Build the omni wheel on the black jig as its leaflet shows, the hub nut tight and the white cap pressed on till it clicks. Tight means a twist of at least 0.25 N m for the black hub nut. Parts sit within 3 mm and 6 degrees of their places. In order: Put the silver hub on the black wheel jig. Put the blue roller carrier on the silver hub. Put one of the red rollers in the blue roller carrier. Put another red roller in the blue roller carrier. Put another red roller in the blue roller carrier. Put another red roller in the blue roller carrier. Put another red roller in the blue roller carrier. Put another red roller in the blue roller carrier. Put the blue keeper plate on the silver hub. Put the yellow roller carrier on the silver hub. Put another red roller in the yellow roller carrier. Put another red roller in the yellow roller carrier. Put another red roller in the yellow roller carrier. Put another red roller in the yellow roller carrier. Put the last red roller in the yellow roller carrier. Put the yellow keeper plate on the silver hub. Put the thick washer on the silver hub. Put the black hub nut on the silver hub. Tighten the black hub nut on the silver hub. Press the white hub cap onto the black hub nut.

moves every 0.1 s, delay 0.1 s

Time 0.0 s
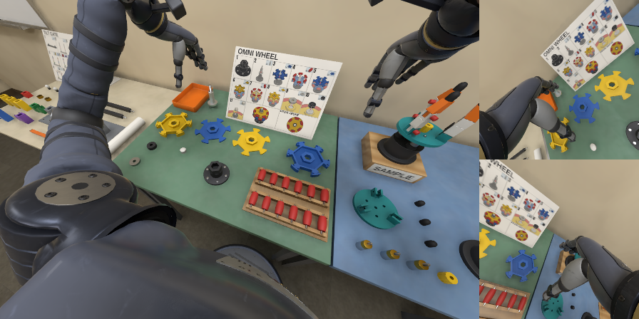C555 R570553326500600500547500588096t515488623i521606624m504606625r487607622l472604602e615536256 L464561367499600500453500412096t515512623i521394624m504394625r487393622l472396602e400569323

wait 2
R498501500500500502500
R496503500499500504500
R493504500499501506500e501501499
R490505499499501508500e501501499
R487507498498501511500e502502498
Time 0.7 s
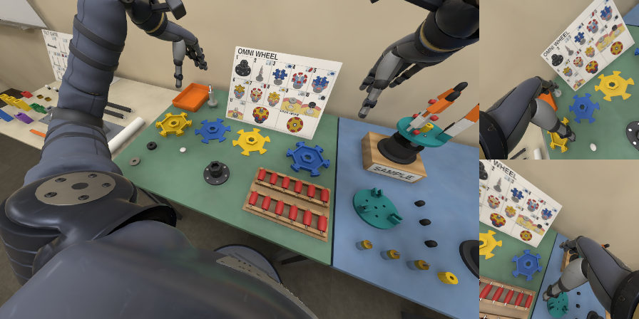C555 R567554326493600499548504588096t515488623i521606624m504606625r487607622l472604602e615536256 L464561367499600500453500412096t515512623i521394624m504394625r487393622l472396602e400569323

R484508498497501514500e502502498
R482508498496502516500e502504499
R479507497495504519500e502505499
R476506496494505521500e502506499
R474504495493506523500e502506499
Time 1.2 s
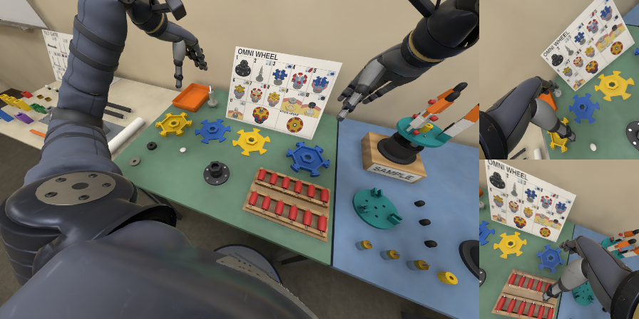C555 R556559325463593493547525584096t515488623i521606624m504606625r487607622l472604602e616538255 L464562367499600500453500412096t515512623i521394624m504394625r487393622l472396602e400569323

R473501495491507526500e503507498
R472498494489508528500e503508498
R471494494487510530500e503506497
R471489495485512532500e503507497
R473484496482513533500e503510498
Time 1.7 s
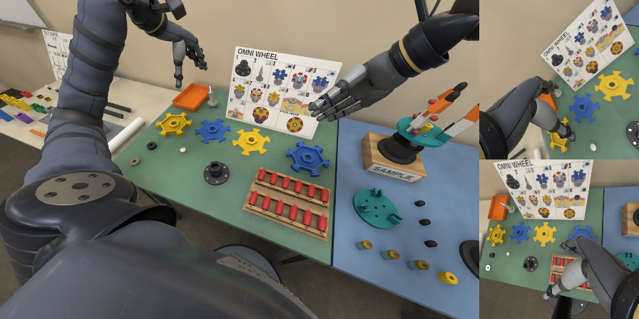C555 R538556321420559487536564568096t515488623i521606624m504606625r487607622l472604602e618542254 L464561367499600500453500412096t515512623i521394624m504394625r487393622l472396602e400569323

R476479497479514535500e504509496
R480475500476515536500e504510496
R485471504472516537500e503510497
R491468508469516538500e504509495
R499468513466516538500e504510495
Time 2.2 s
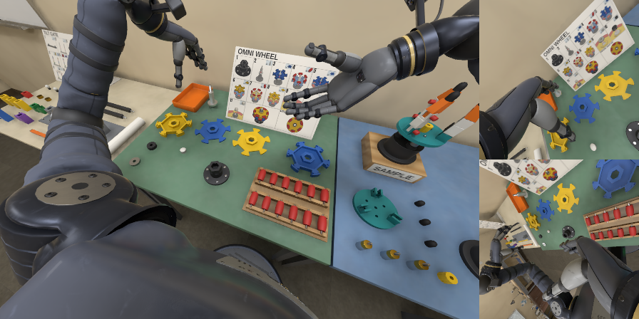C555 R526540322400492503493597523096t515488623i521606624m504606625r487607622l472604602e619546253 L464561367499600500453500412096t515512623i521394624m504394625r487393622l472396602e400569323

R507468518463516538500e504511495
R513470522460515539500e503511495
R520475526457513540500e503513496
R525481529455511541500e503514496
R528486528455508541500e503513495
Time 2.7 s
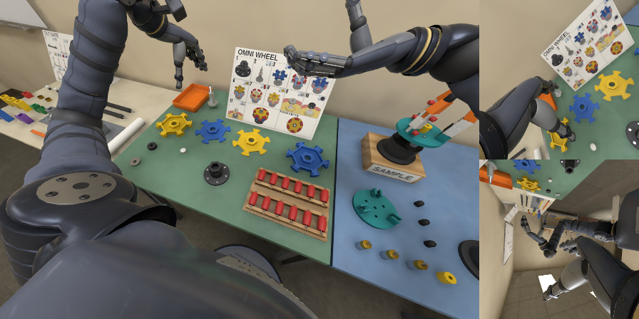C555 R534523336434449556427561469096t515488623i521606624m504606625r487607622l472604602e621553251 L464562367499600500453500412096t515512623i521394624m504394625r487393622l472396602e400569323

R531485526459508541500e503511495
R533480523468513537500e505508491
R532481516477517528500e506505489
R532485509485520518500e507501487
R532489504490522509500
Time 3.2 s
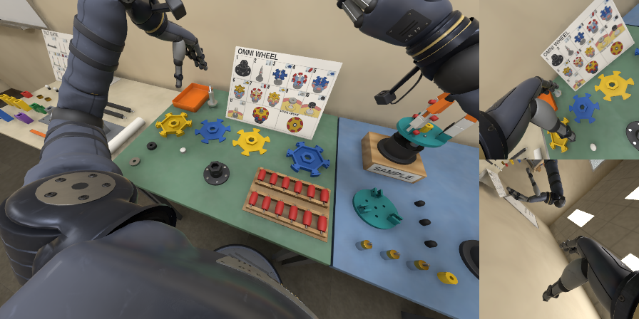C555 R553514350483468593405481476096t515488623i521606624m504606625r487607622l472604602e623556247 L464562367499600500453500412096t515512623i521394624m504394625r487393622l472396602e400569323

R532492499491523504500
R532496495491523503500e506496486
R531500491490522502500e506496487
R530506489488520502500e506496486
R528513488483516508500e505497489
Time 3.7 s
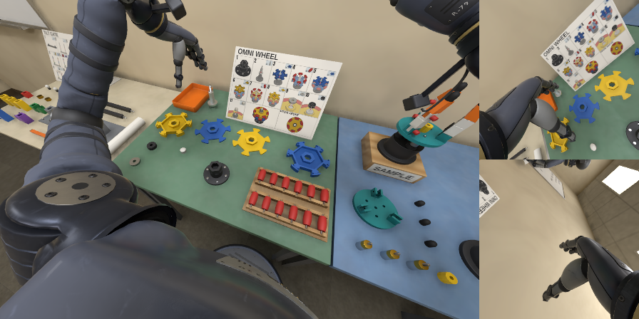C555 R572513348526487596406473521096t515488623i521606624m504606625r487607622l472604602e627553239 L464561367499600500453500412096t515512623i521394624m504394625r487393622l472396602e400569323

R521523491476510521500
R511528494473505531500
R501527494473502535500
R496527491474501534500
R494526488474501532500
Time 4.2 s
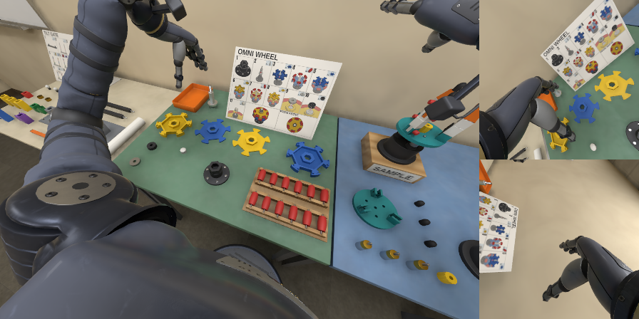C555 R579529343529545584429451551096t515488623i521606624m504606625r487607622l472604602e629552235 L464562367499600500453500412096t515512623i521394624m504394625r487393622l472396602e400569323

R499526485473504529500
R508528482473508522500e501501497
R516528481475510514500e501503497
R519526481477509509500e502504497
R519523480479509507500e502503496
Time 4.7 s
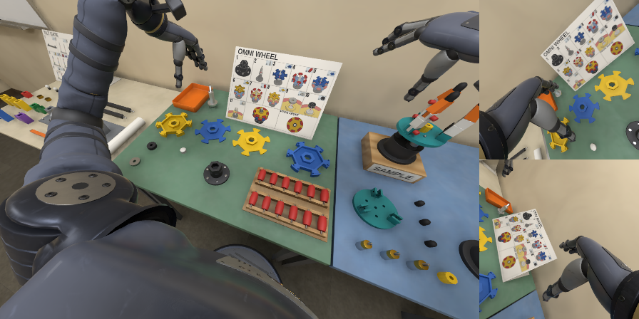C555 R582546333509587549459458581096t515488623i521606624m504606625r487607622l472604602e629553234 L464562367499600500453500412096t515512623i521394624m504394625r487393622l472396602e400569323

R517520479481508506500e502503495
R514517480483507505500e501503497
R511514481485506504500e501503497
R509512482487505503500e501502497
R508510484488504503500e501501497
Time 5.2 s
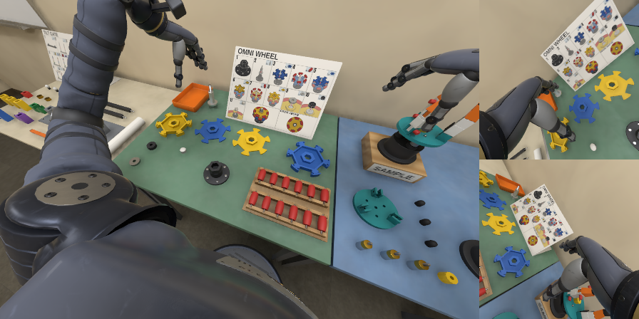C555 R590556320504598517474484595096t515488623i521606624m504606625r487607622l472604602e630554231 L464561367499600500453500412096t515512623i521394624m504394625r487393622l472396602e400569323

R507508486490503503500e500500499
R505506488492502502500e500500499
R504504490494502501500e500502500
R502502493495501501500e500500500
R501501497e500498500
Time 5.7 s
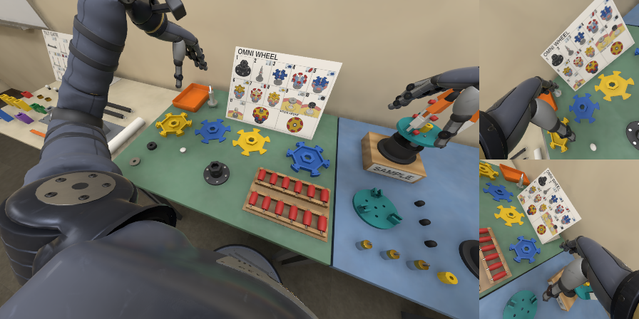C555 R593560313500600502480498598096t515488623i521606624m504606625r487607622l472604602e630555230 L464561367499600500453500412096t515512623i521394624m504394625r487393622l472396602e400569323

hold
hold
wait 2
Li501500500r500508501l500501501
Li502500500m501500500r500538496l502520507
Lm502500500r502563471l505552498
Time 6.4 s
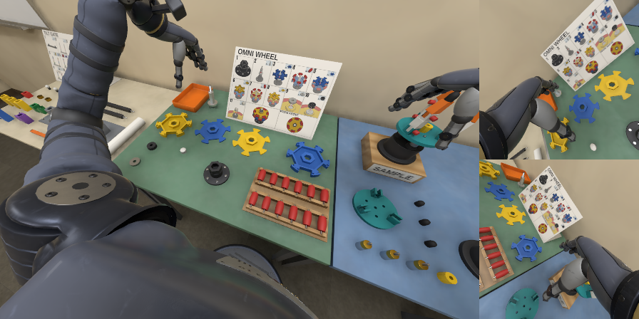C555 R593560312500600500479500598096t515488623i521606624m504606625r487607622l472604602e630555230 L464562367499600500453500412096t515512623i522395624m504394625r487398622l472397603e400569323

Li502500500r502554450l507563471
Lr502528451l505542452
Lr501505472
Ll500500482
Lr500500497
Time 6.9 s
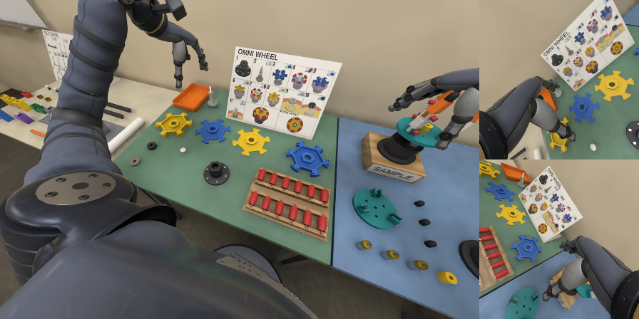C555 R593560312500600500479500598096t515488623i521606624m504606625r487607622l472604602e630555230 L464562367499600500453500412096t515512623i524395624m506394625r490460568l478461563e400569323

Ll501500498
Ri501500500r500492501l500498501 Lr500500499
Ri502500500m501500500r500462496l502480507
Rm502500500r502437471l505448498
Ri502500500r502446450l507438471
Rr502472451l505458452
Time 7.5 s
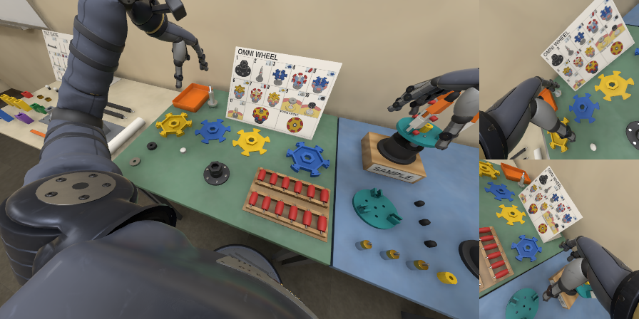C555 R593560312500600500479500598096t515488623i523605624m505606625r487568616l474581609e630555230 L464562367499600500453500412096t515512623i524395624m506394625r490460566l479461560e400569323

Rr501495472
Rl501499484
Rr500501497l501500498
Rr500500498l501500498 L500501507e499498500
Rl500500498 L500502519500499500500e500494502
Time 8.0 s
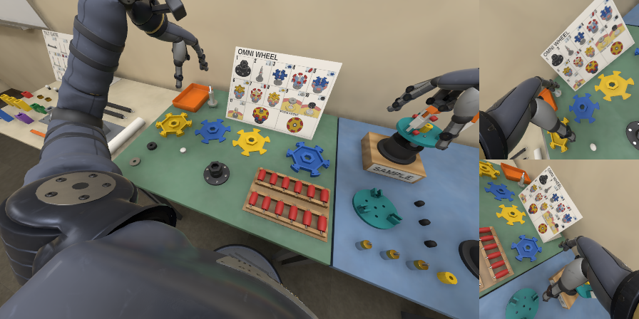C555 R593560312500600500479500598096t515488623i524605624m506606625r490540567l479538563e630555230 L464562367499600500453500412096t515512623i524395624m506394625r490460566l479461560e400569323

L500505533500497500500t500492501i500511501m500508500e506497506
R500500500l500500499 L500511544500496500500t500488501i500515501m500512500
L500516549500496500500t500488501i500513500m500512500
L500519549501496499500t500488500i500511500m500512500
L500521548501496499500t500487500i500512500m500512500
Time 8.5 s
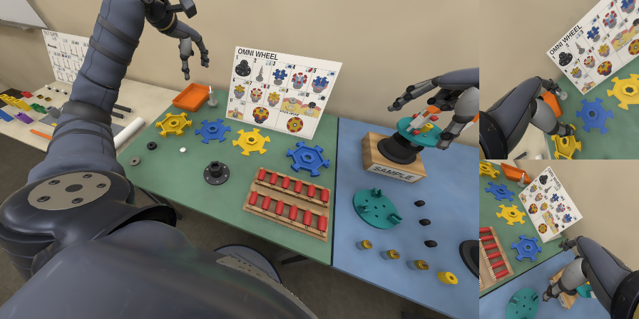C555 R593560312500600500479500598096t515488623i524605624m506606625r490540566l479539560e630555230 L463566386499600499457499410079t515501624i524409625m506405625r490460566l479461560e405569327

L500523547501496500500t500487500i500506500m500512500
L500524546501496500500t500495500i500505500m500505500
L500526546501496500500t500496500i500502500m500505500
L500528545501496500500t500497500i500503500m500502500l500500499
L500531543501496500500t501487499i499507500m500507499r500500497l500500498
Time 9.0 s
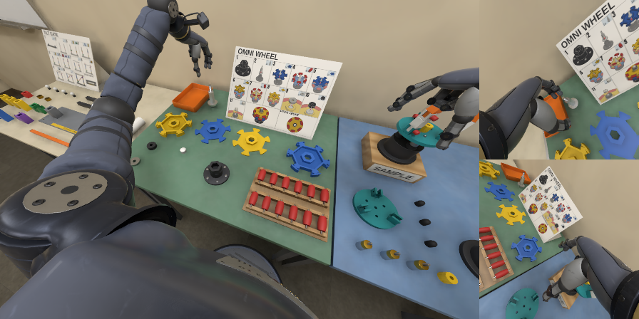C555 R593560312500600500479500598096t515488623i524605624m506606625r490540566l479539560e630555230 L463578412500600499464499407054t515488624i524419625m506418625r490460566l479461560e417571333

L500532537501496500500t500497500i500502500m500502500r500500499l500500499
L500533528501497500500t500502500i500499500m501500500r500500501
L500529517501498500500l500500501
L500523507m500499500r500500501
L500515501
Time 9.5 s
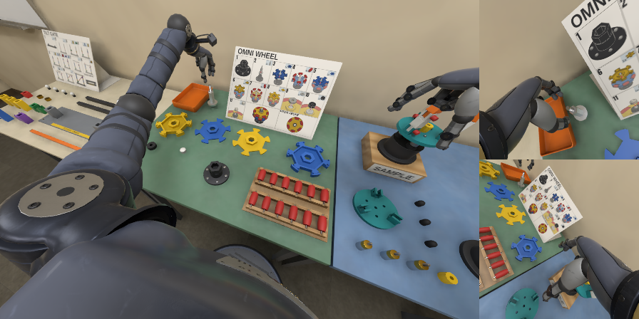C555 R593560312500600500479500598096t515488623i524605624m506606625r490540566l479539560e630555230 L463595430500600499469499405048t515484624i524421625m507421625r490460566l479461559e429573337

hold
hold
hold
hold
L500513501500497500500
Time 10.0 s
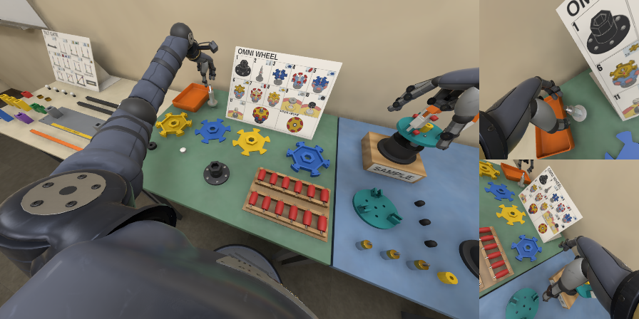C555 R593560312500600500479500598096t515488623i524605624m506606625r490540566l479539560e630555230 L463599430500600500470500405050t515486624i524421625m506421625r490460566l478461559e428575337

L500526502500495500500
L500532501500496500500
L500532500
L500527500
L500519500
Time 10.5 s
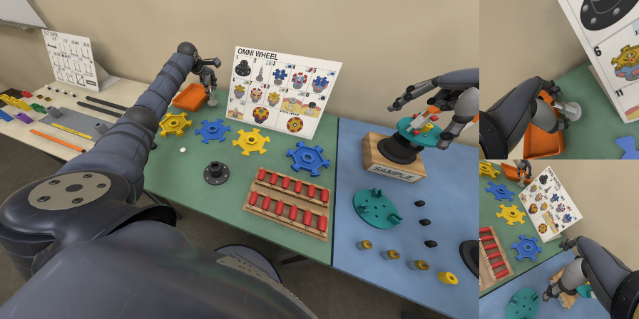C555 R593560312500600500479500598096t515488623i524605624m506606625r490540566l479539560e630555230 L463613431500600500475500403050t515486624i524421625m506421625r490460566l478461560e428580335

L500510499
hold
hold
Lt500495500i500504500m500504500
Lt500487500i500512500m500512500
Li500512500m500512500
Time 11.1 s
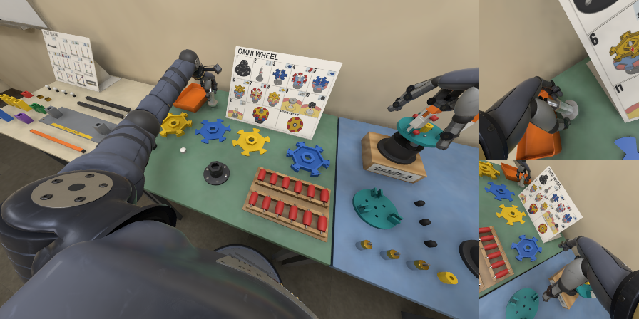C555 R593560312500600500479500598096t515488623i524605624m506606625r490540566l479539560e630555230 L463617431500600500475500403048t515485624i524421625m506422625r490460566l478461560e428582334

Lt500489500i500512500m500512500
Lt500490500i500506500m500510500
Lt500495500i500506500m500505500
Lt500498499i500503499m500501499
Lt501491497i499506498m500505497r500499498l501500498
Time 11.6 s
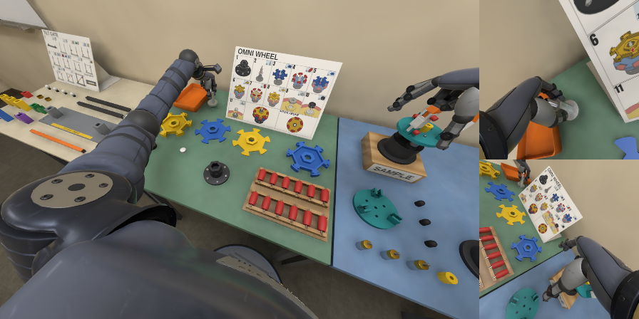C555 R593560312500600500479500598096t515488623i524605624m506606625r490540566l479539560e630555230 L463617431500600500475500403020t515471625i524435626m506436626r490460566l478461560e428582334

Lt502482494i498509497m500508496r500500497
Lt502479493i498510497m500509496r500500497l501500497
L500497500t502479493i498511497m500510496r500500497
L500487498500502500500r500500497l501500497
L501476493501505500500r500500497
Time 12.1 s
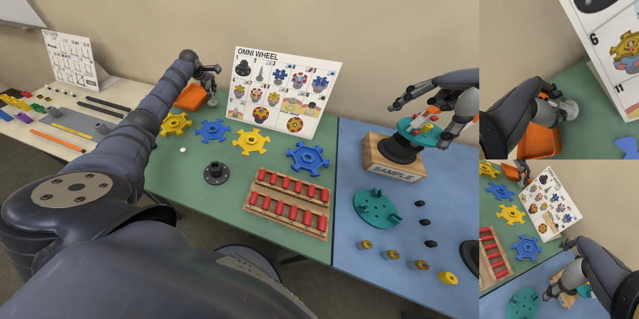C555 R593560312500600500479500598096t515488623i524605624m506606625r490540566l479539560e630555230 L463617431500600500475500403018t515470624i524437625m506437625r490460563l479461557e428582334

L502475481501510500500m499510496r500500497l500499498
L503480468500515500500r500500497l500500498e472500489
L504485462500517500500e469501486
L504488461500518500500i499512496r500499498l500499498e471501485
L505490461499519499500
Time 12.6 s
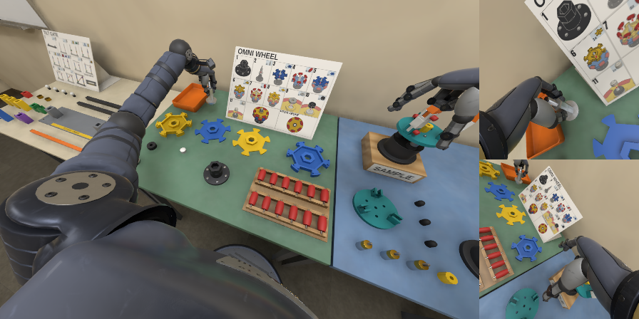C555 R593560312500600500479500598096t515488623i524605624m506606625r490540566l479539560e630555230 L465606419499600501455500411017t515470624i523437626m506438625r490460559l479461553e417582330

L505490460499519499500
L505491460499519500500m500508497r500499499l500499499
L505491460499518500500
L505492460500518500500
L505493460500518499500t503481494i497512496m500507497r499499499
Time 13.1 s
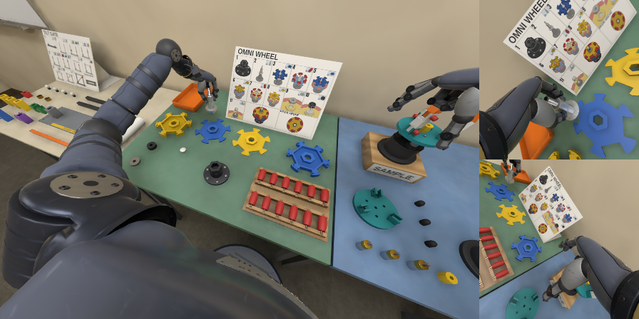C555 R593560312500600500479500598096t515488623i524605624m506606625r490540566l479539560e630555230 L467602397499600500427500432016t514469624i525437626m506439625r490459557l478459551e404581322

L505493460499519499500
L505493460499519500500
L505493460499518500500
L505494460499518500500
L505494459499518500500
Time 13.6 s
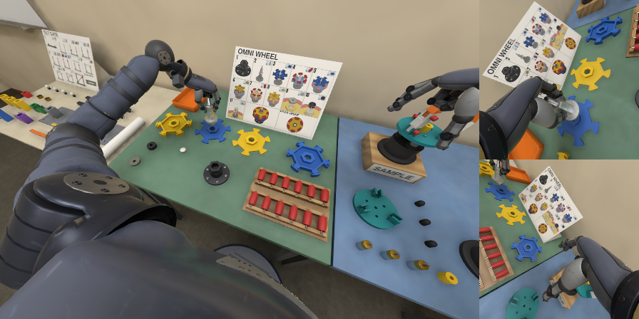C555 R593560312500600500479500598096t515488623i524605624m506606625r490540566l479539560e630555230 L470599375500600501408500461016t515469624i524437626m506439625r490458556l478459551e395577315

L505495459500519499500e487488490
L505495460500519499500e489489491
L505495460499518500500e491490493
L505496460499518500500t504481493r500499499
L505497460499518500500
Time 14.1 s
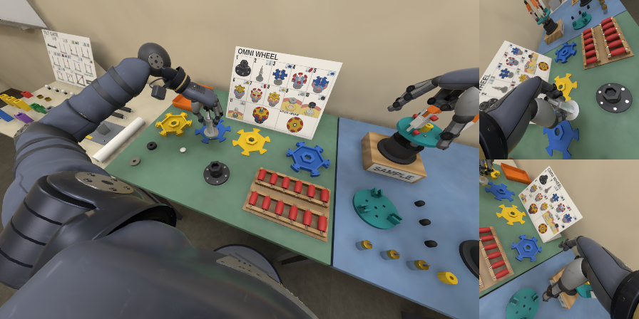C555 R593560312500600500479500598096t515488623i524605624m506606625r490540566l479539560e630555230 L473596352500600501400500495016t515469624i524437626m506439625r490458556l478459551e388571310

L505498459499518500500
L505499460500518499500
L505503464500517499500
L504507470499514500500
L502512483499509500500
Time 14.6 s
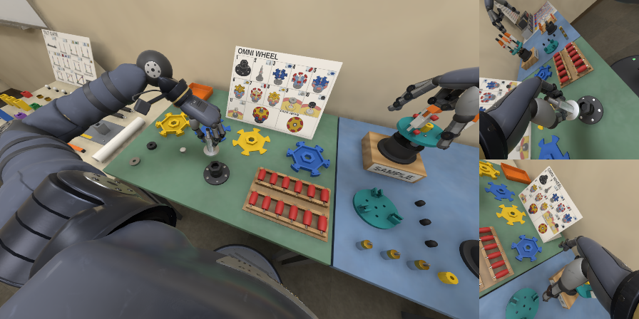C555 R593560312500600500479500598096t515488623i524605624m506606625r490540566l479539560e630555230 L476596331500600501404500529016t515469623i524437626m506439625r490457556l478459551e385568307

L501514494
L500509499t503481494i497513495
hold
hold
hold
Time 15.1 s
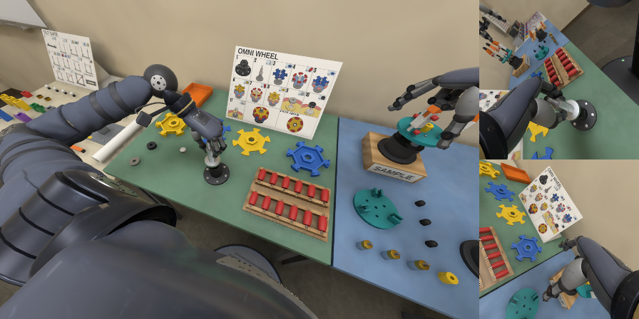C555 R593560312500600500479500598096t515488623i524605624m506606625r490540566l479539560e630555230 L476601326500600500407500537016t515469624i524437625m506439624r490457556l478459551e385570306

L501501501499496501500
L501503501499493501500
L501506501499495500500
L500508500500498500500
L500509500
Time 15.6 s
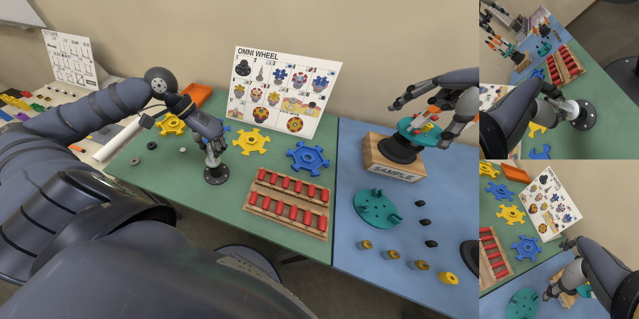C555 R593560312500600500479500598096t515488623i524605624m506606625r490540566l479539560e630555230 L477603326500600499405500530016t515469624i524437625m506439624r490457556l478459551e384569306

L500510500
L500512500
L499515500
L498512499t504481494m500505499
hold
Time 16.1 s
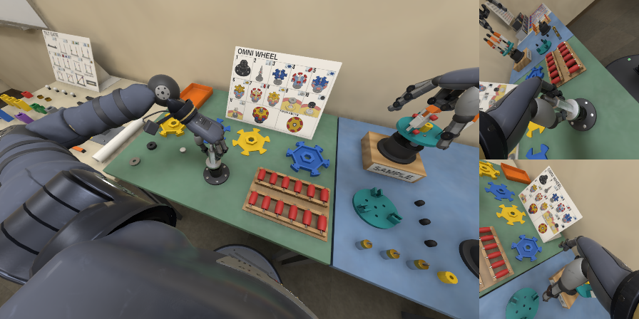C554 R593560312500600500479500598096t515488623i524605624m506606625r490540566l479539560e630555230 L477607327500600500405500530015t515469624i523437625m506441623r490457556l478459551e384570305

L499506498
hold
L499505499
L499501499
L499497498499500500500
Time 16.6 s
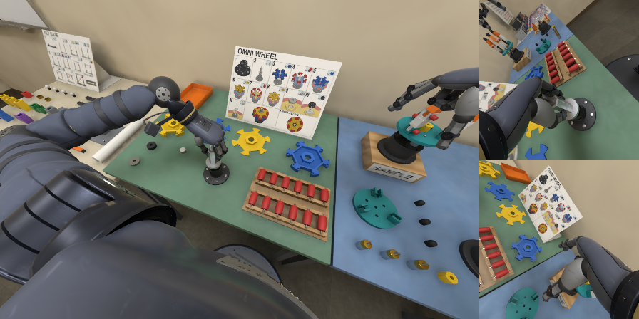C555 R593560312500600500479500598096t515488623i524605624m506606625r490540566l479539560e630555230 L477607327500600500405500530015t515469624i523436625m506441624r490457556l478459551e384570305

L498496499500498498500e496494495
L499495500501496496500
L499496500502495496500
L499497501502495496500
L498498501t502481494i498515496m500503499
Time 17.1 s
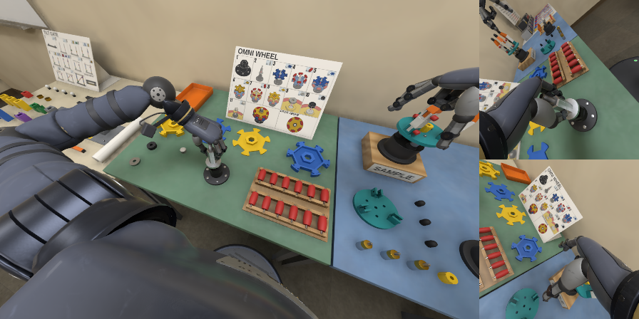C555 R593560312500600500479500598096t515488623i524605624m506606625r490540566l479539560e630555230 L477606327504600501403504525015t516469624i524436625m506441624r490457556l478459551e382569301

hold
hold
hold
L501500500498498499500
L501501500497496498500
